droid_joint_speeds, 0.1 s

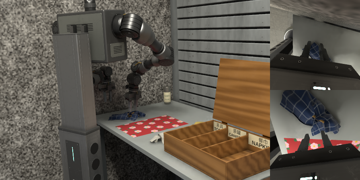R joints 61 5 -107 89 -61 -29 89, 381 -3 78, 3 14 -99, 98 -18 0, 40. L joints -2 -6 2 111 -17 -110 79, 391 220 116, 0 0 -100, 91 -42 0, 28. Torso joints 944. Base. Camera -1256 -1229 639, 79 58 -21, 58 -81 -6

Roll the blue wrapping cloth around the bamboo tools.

[0.14, 0.02, -0.03, -0.05, 0.00, 0.21, -0.46, 0.64, 0.00, 0.00, 0.00, 0.00, 0.00, 0.00, 0.00, 0.75, 0.000, 0.000, 0.000, 0.00]
